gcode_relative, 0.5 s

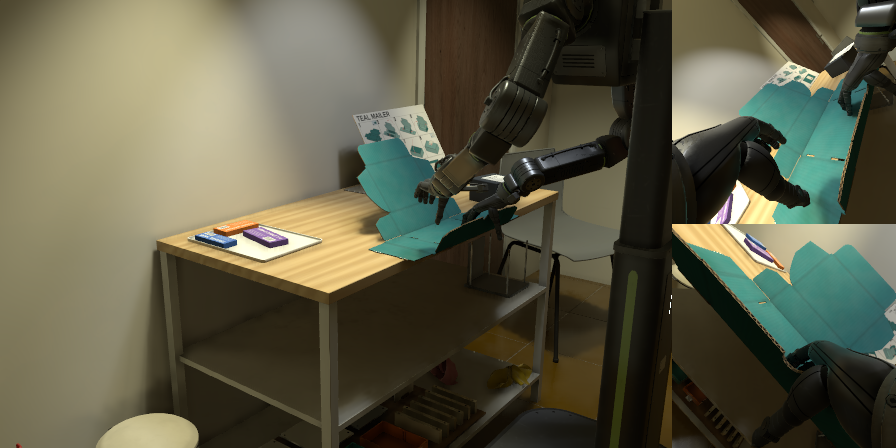R 318 -11 809, 8 1 -100, 99 15 8, 81, tips 13 -11 103, 18 89 104, 3 91 104, -11 90 102, -24 88 86. L 341 200 913, 33 -23 -91, -70 59 -40, 65, tips 13 -2 106, 18 -79 106, 4 -81 105, -10 -82 102, -24 -83 89. Base. Camera -521 1587 1339, 62 -73 -27, -76 -64 -1

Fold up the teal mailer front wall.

T1 G91 G1 X-0.4 Y0.1 Z-0.4
T1 M100 (middle) 0.6 -0.7 1.6
T2 G91 G1 X-17.8 Y-15.9 Z-37.2 A-4.0 B-2.7 C11.5 S71.6
